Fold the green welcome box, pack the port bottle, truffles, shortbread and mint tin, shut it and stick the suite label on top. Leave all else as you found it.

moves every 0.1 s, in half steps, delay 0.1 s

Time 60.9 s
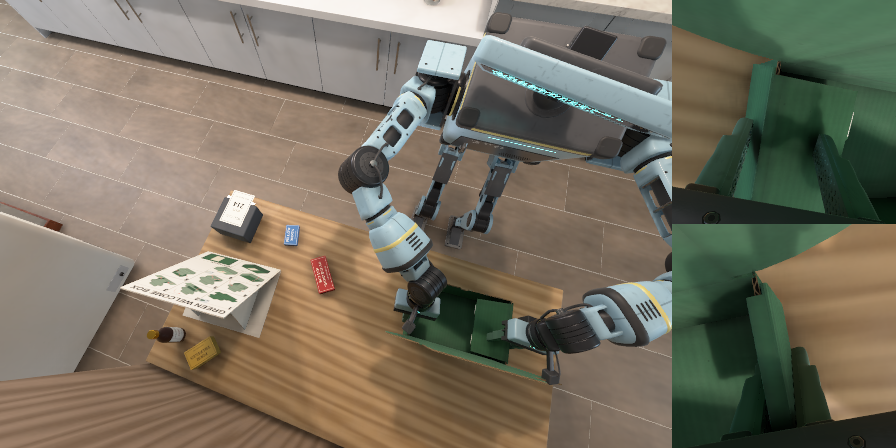C570 R533740260491594468404499527013e503661340 L591727245473596490408477532048e675668281

L497516498477494477500
L498526496483496486500
L499534494489498495503
L499540494492498497500
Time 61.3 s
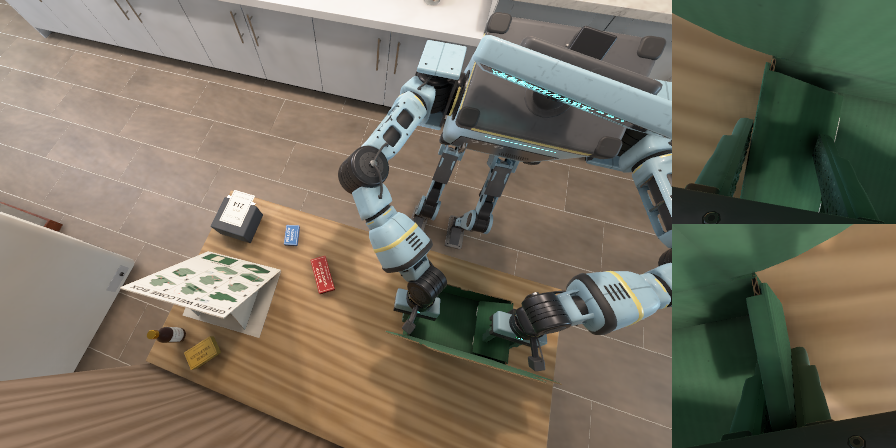C570 R533740260491594468404499527013e503661340 L590731244488595472405497530049e669665281

L501536496492498497486
L505522496494500498500
L511506495498500499473
L511500495
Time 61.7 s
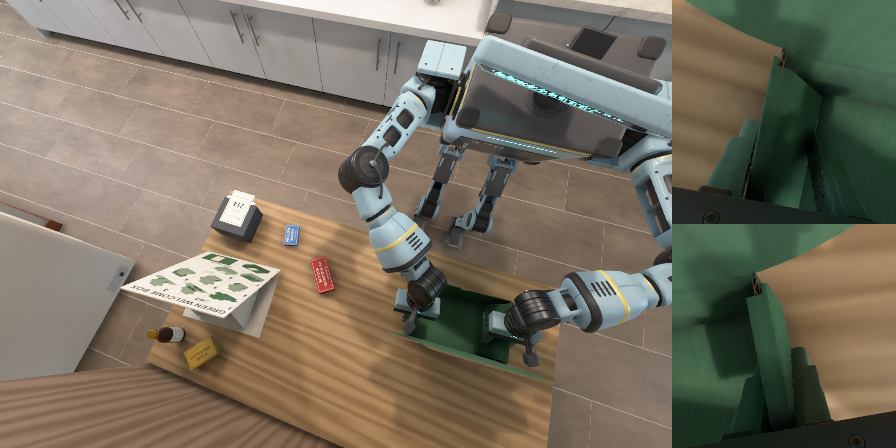C570 R533740260490594468404499527013e503661340 L592736243491594467404501529033e668667281

L507500497501502503490
L511498495500502500490
L513500494501502498490
L511500495499502497490
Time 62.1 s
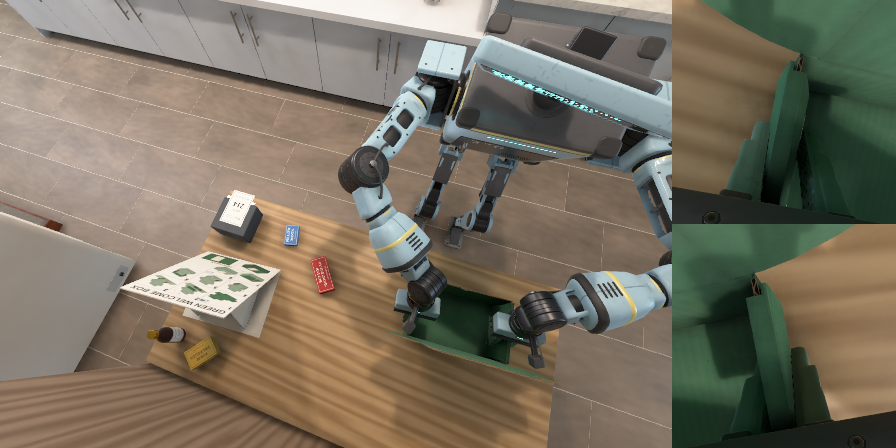C570 R533740260491594468404500527013e503661340 L593736243489594468404499529022e671667281

L508502496499500497490
hold
L502502497498502499491
hold
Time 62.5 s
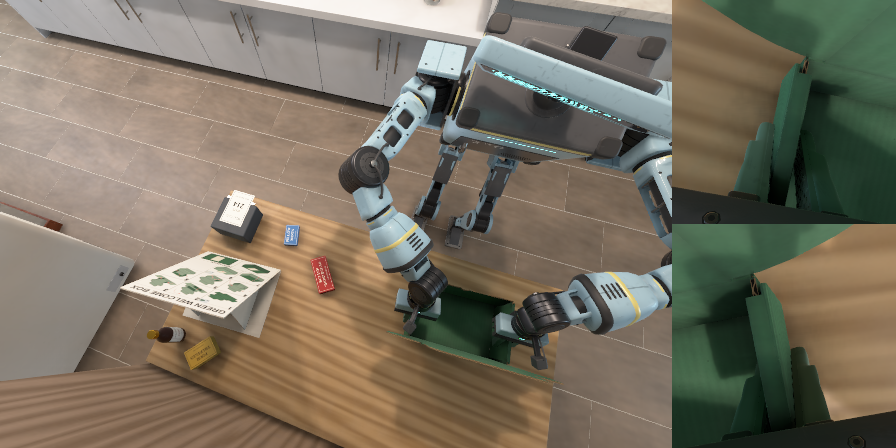C570 R533740260491594468404500526013e503661340 L594736242489594468404499529017e672667281

hold
hold
L499502497499502497494
hold
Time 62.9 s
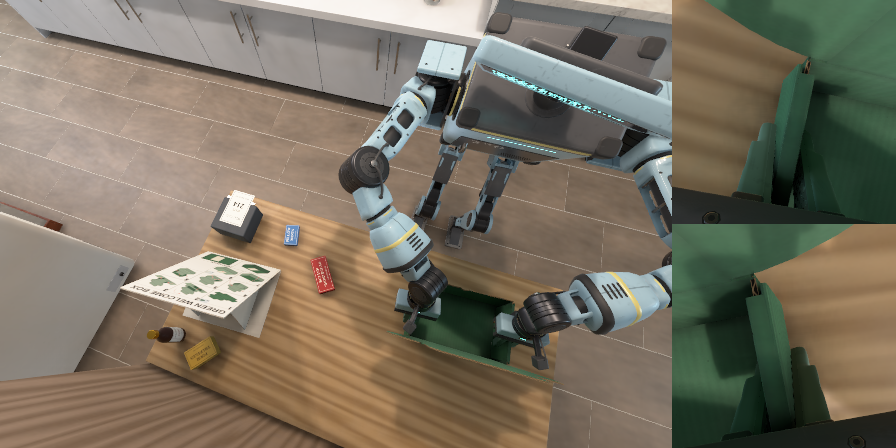C570 R533740260491594468404500526013e503661340 L595735242489594468404499529014e672667281

hold
hold
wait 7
L498504499498500499510
L498508499498500499505
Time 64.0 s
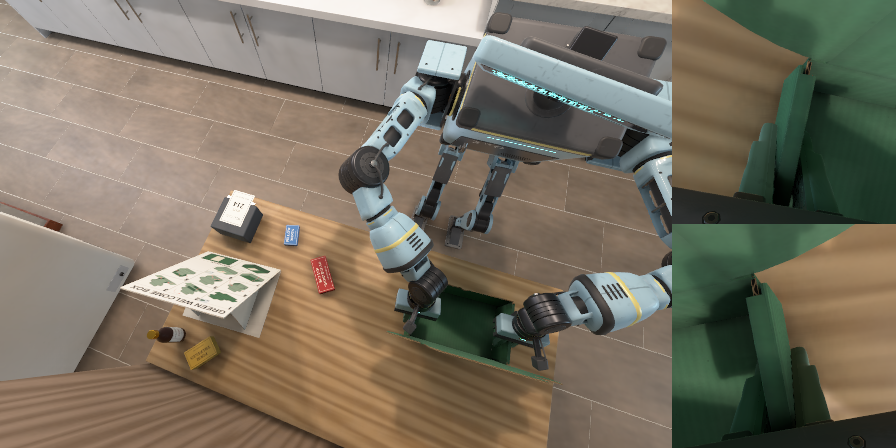C570 R533740260491594468404500526013e503661340 L595735242489594468404499529013e672667281

L498508499
L498504499498502499494
hold
L498500499500500500494
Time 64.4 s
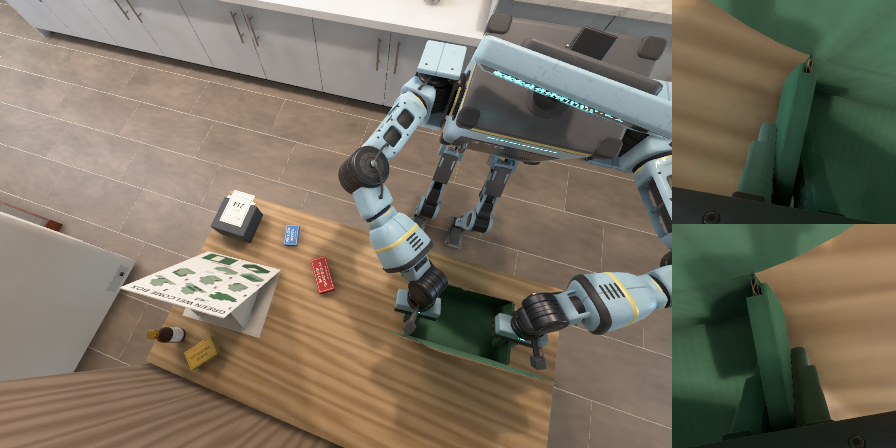C570 R533740260491594468404499526013e503661340 L595736242490594468404500529014e672668281

L500498500
L500496500
hold
L498496499
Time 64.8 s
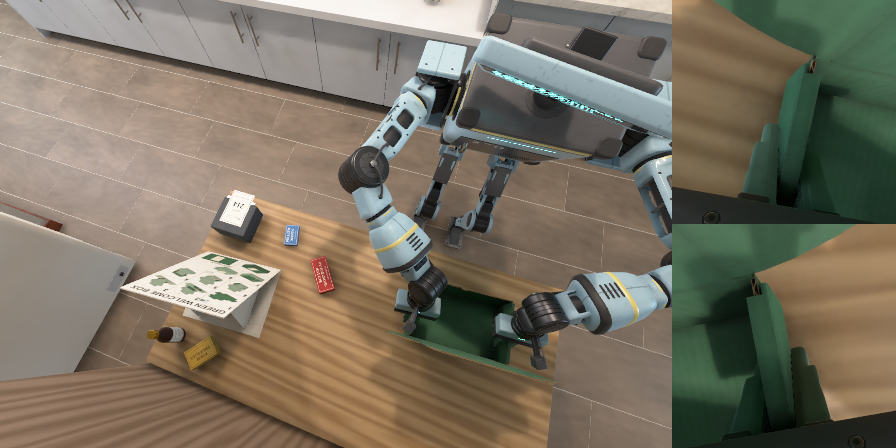C570 R533740260491594468404500526013e503661340 L595736242490594467404500529010e672667281

L498496499
L498496499
hold
hold
